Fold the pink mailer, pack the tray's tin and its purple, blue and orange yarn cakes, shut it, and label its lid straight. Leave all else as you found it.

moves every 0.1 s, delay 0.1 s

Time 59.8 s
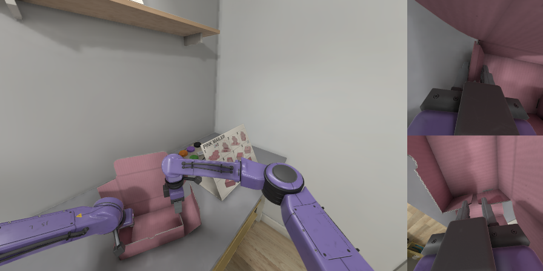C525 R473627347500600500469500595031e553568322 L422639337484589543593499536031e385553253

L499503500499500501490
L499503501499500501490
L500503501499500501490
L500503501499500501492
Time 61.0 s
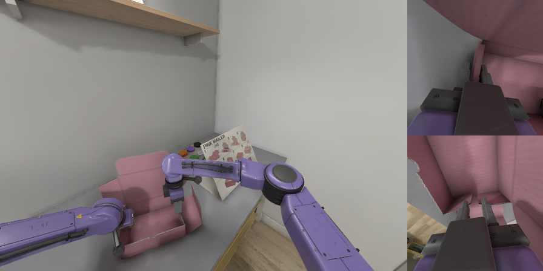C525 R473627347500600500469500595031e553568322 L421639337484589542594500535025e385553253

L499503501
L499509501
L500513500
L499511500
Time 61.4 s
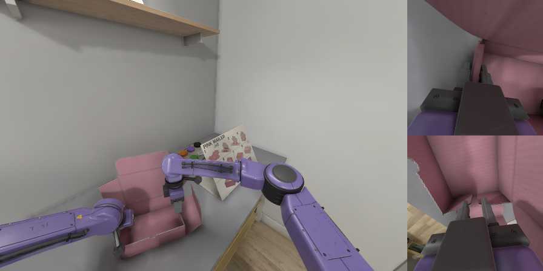C525 R473627347500600500469500595031e553568322 L421640337484589543594500535024e385555254

L499507500
L499500500
L498495501501499501485
L498495501
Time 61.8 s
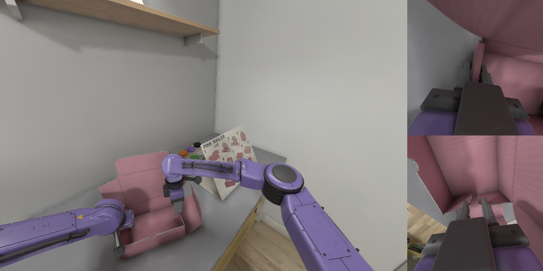C525 R473627347500600500469500595031e553568322 L421641337485590542594499535024e385555254

L499497501501500501500
L500499501
hold
hold
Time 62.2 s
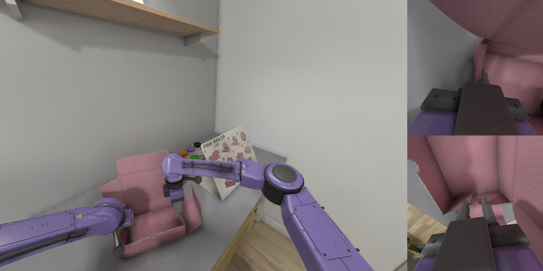C525 R473627347500600500469500595031e553568322 L421640337484589542594500535013e385554253

L500499501501500500490
hold
hold
L500500501
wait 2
L500499501501499500509
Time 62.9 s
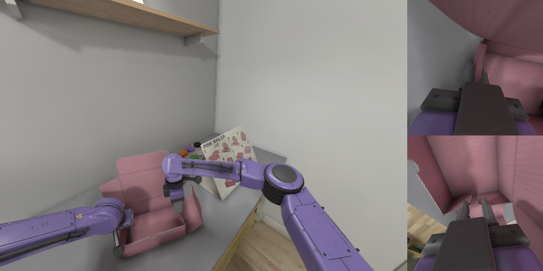C525 R473627347500600500469500595031e553568322 L421640337484589542594500535013e385554253

hold
L500503501
L500508500500500500500
L500512500
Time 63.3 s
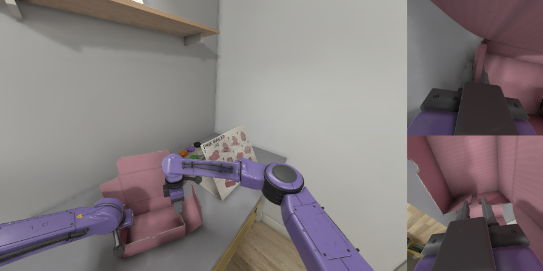C525 R473627347500600500469500595031e553568322 L421640337484589543594500535014e385554253

L500514500500500500509
L500516500
L499516500
L499516501
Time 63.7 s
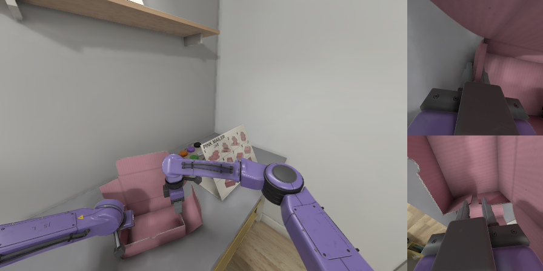C524 R473627347500600500469500595031e553568322 L421641337485589542594500535014e385554255

L498516501501499502515e500508505
L495515500499499507500
L492514499498499513500
L492513500499499512500
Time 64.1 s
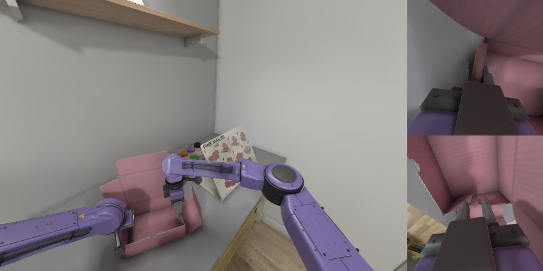C524 R473627347500600500469500595030e553568323 L421642337483590540594502535029e385555256

hold
hold
hold
R503491503501507502508 L501507503505499497500
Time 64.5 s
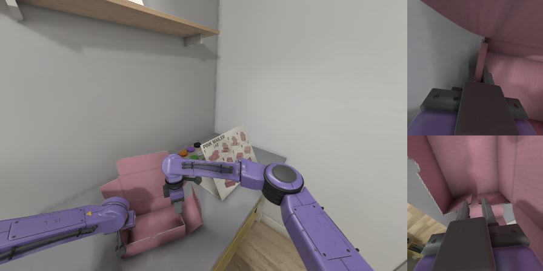C524 R473627347500600500469500595030e553568323 L420642337476590537593511534029e388553258

R507478504503515504517 L504502504507499491479
R510468504504520505500 L503501504507499492500
R510465503504521505504e519481495
R511469503503521506500e520485495
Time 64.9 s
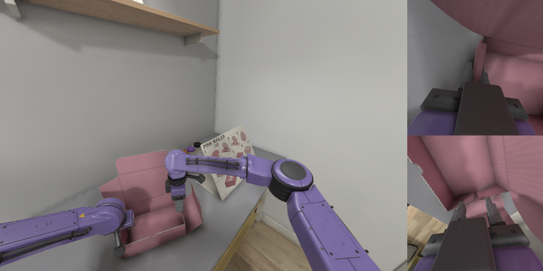C525 R475620348496600504484496599047e558563321 L421641336484590540594500535014e385554254

R513474505503521506500
R515481507502521507500
R517487508501520507500 L499502501502500501500
R519493509501520507500
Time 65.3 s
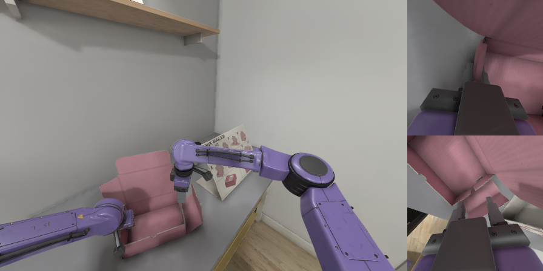C525 R480609349489599510512491599051e566557319 L421641337484590541593500535013e385554254

R520496510501520507500
R521497510501521508500e527502494 L499503501
R521497510501521508496
R520498510500520508500
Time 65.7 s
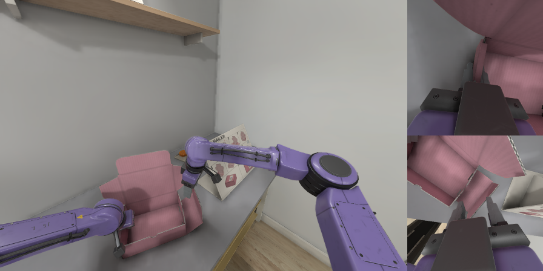C525 R488607352483597515539492592051e576556316 L421641337485590542593500535013e385554254

R517499510500520509496
R514500509499519510500
R512501510498519511497
R509502510497518512500
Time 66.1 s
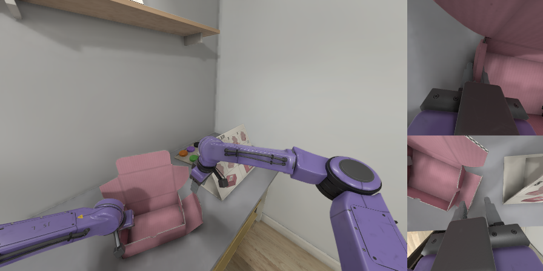C525 R494606356476595521562498578043e585557313 L421641337485590541594500535013e385554254

R507503510497518513500e517511495
R504503509497517513500
R503504509497516514500
R502504509497516514500
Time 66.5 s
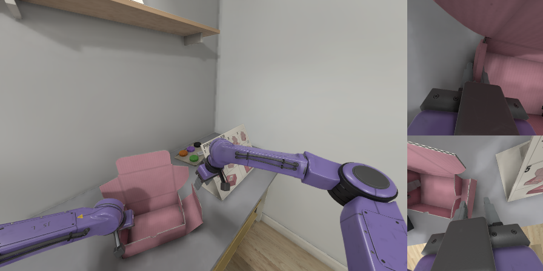C525 R497607360466591524578513561040e592560311 L421641337485590541594500535013e385554254

R503505509496516514497
R502504510496517514500
R502503509496516513500
R501502506498511510500
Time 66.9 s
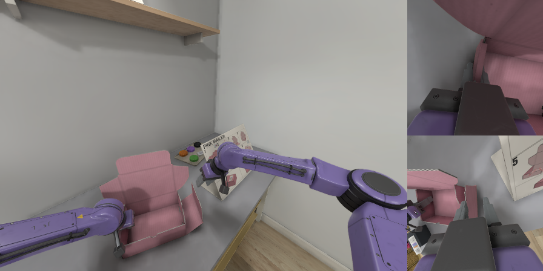C525 R498609363455585528585531542037e597563309 L421641337485590541594500535013e385554254

R501502503499506505500
R500501501500502502500
R500500501
hold
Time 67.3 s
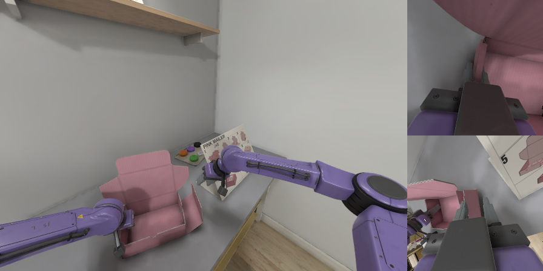C525 R499609365451581532586539532037e600565308 L421641337485590541594500535013e385554254

hold
hold
R501516503500500499500e500507502
R503531505500500498500e499512504
R502542504500501499500e499514504
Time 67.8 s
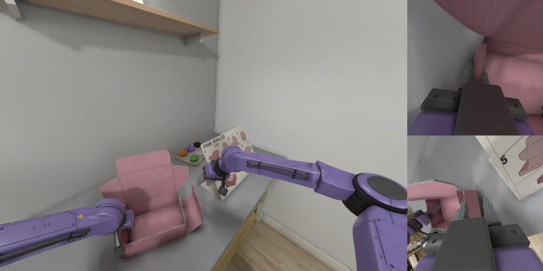C525 R499610365451581532586539532037e600565308 L421641337485590541594500535013e385554254

R499543502e499515504
R496543499500500502500
R494540498499500503500
R489526496499500503500
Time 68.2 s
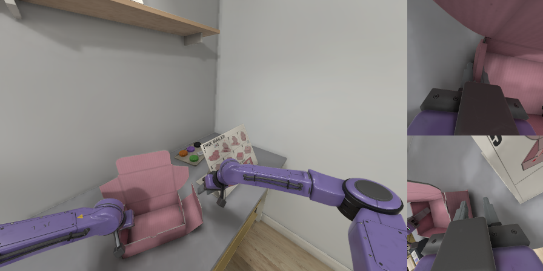C525 R499627366452581532586539532037e599571309 L421641337485590541594500535013e385554254

R484509494499500502500
R480493493
R479487492
R478485492
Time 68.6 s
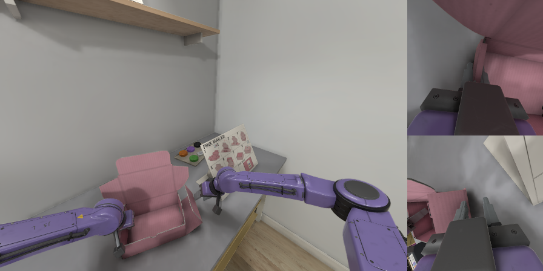C525 R494632364449580531585542531037e596572311 L421641336485590541594500535013e385554254

R478487492
R477489491e486496507
R476492491e485495507
R475495490e482496508
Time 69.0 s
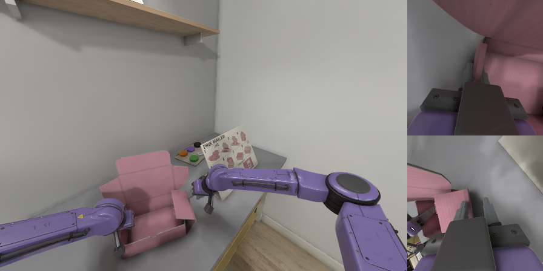C525 R486627361449580531585542531037e591569314 L421641336485590541594500535013e385554254

R476497491
R482499494
R490501497
R496501499
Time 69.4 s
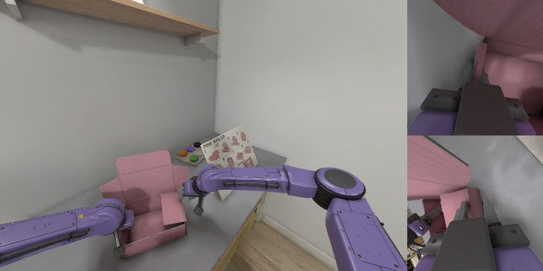C525 R478625358449580531585542531037e585567316 L422641337485590541594500535013e385554254

hold
hold
R491499497501500497500
R485497494502500494500
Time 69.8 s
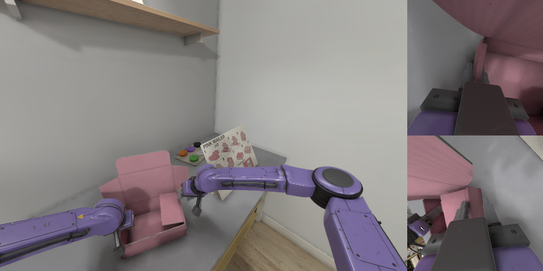C525 R477625358449580531585542531037e584567317 L421641336484590541593500536013e385554254

R482499493504499490500
R486503495505500486500
R491509497506500483500
R496513499507500482500e464490504
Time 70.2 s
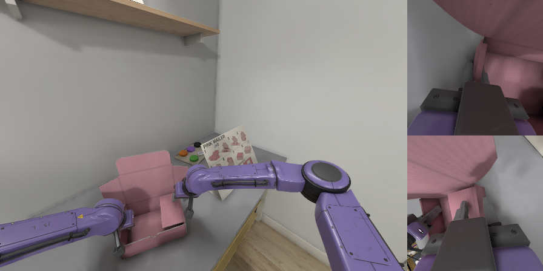C525 R472624356458584535589530533037e575562319 L421641337485590541593500535013e385554254

R499517500507500482500
R501520501506500483500
R503522501504500488500
R506523503502500493500
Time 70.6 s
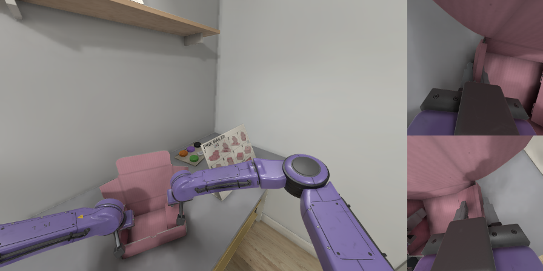C525 R471630355478588542594507535037e563559320 L421641337485590541594500535013e385554254

R506523505500500497500
R504521507499500498493e498513504
R502515505e499511503
R502510503499500499500
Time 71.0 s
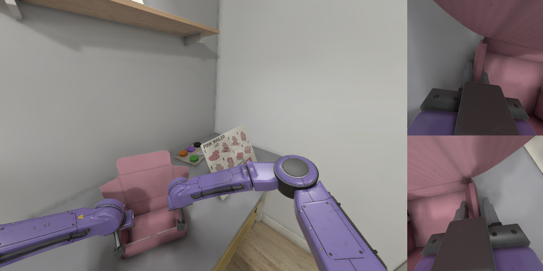C525 R472637357483589543594500535038e559561320 L422641337485590541593500535013e385554254

R503507503499500499468
R504506503
hold
hold
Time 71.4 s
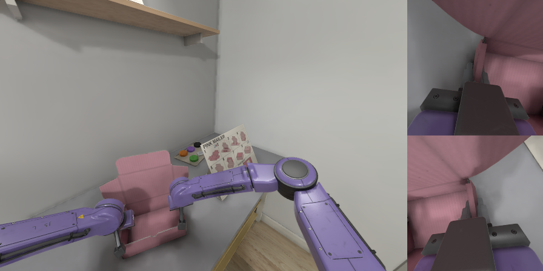C525 R472638357483589542594501535013e560563321 L421641337484590541593500536013e385554254

hold
hold
R499505501500501500509
hold
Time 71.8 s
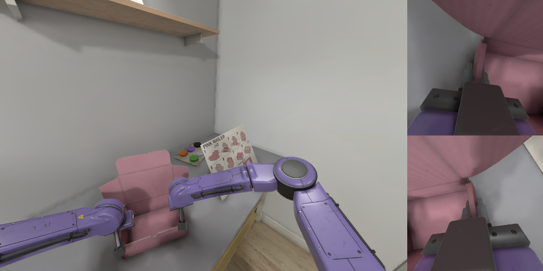C525 R473638357484589543594500535013e560562321 L421641337484590541593500536013e385554254

R499508501
R499512501499500500509
R500516501
R500515501
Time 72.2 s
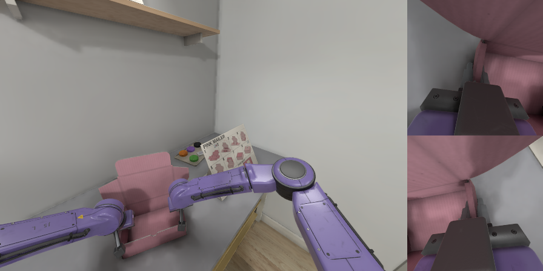C525 R472640357484589543594500535014e559563321 L421641337484590542593500536013e385554254

R500515501
R500516501
hold
R500516502503501500515
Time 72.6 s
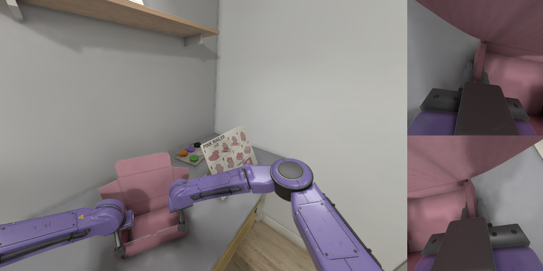C524 R472642358485590541594500535014e558564322 L421641337484590542593500536013e385554255

R503514504505500495500
R506513505507500490500
R506513505507500490500
hold
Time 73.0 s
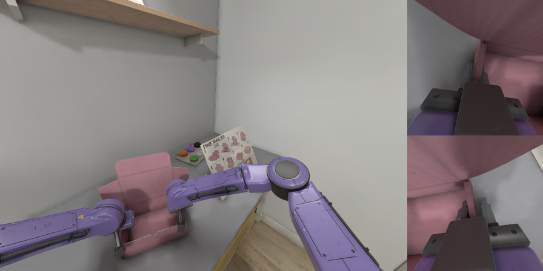C524 R474642358492590543593491535029e556563321 L421641337484590542593500536013e385554255

hold
hold
R497504502501501507500e510506502 L499500505
R494496500499501512479e519506502 L499499508501501501500
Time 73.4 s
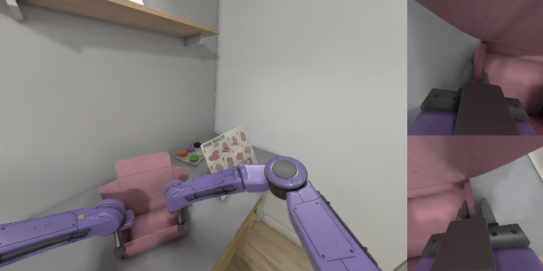C524 R474642358494590543593489535029e554562321 L421641337484590542593500536013e385554255

R494495501500501511500e517503501
hold
hold
R497498500502498501500 L499500499500498500500
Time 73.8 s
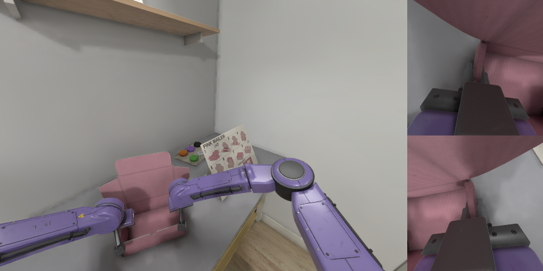C525 R473641357485590541594500534013e559563321 L421641338484589543594500534013e385554254

R490498508501492501500 L497500495500492500500
R482499516501484501500 L496501491499484500500e505495503
R476499521501480501500 L496501488499479500500
R474499521501479501500 L496501488499478500500
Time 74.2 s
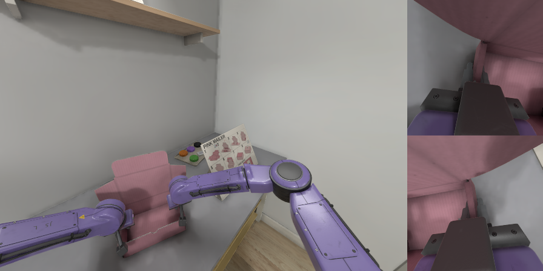C525 R469641361480590540589499546013e558565321 L420641336479589541589500546013e386553254

R472498520501478502500 L497501488500478500500
R472498518501478502500 L498501487500478500500
R471499517501478501500e482521502 L500501488500478500500e512492509
R470499516501479501500e479523500 L501501489500479500500
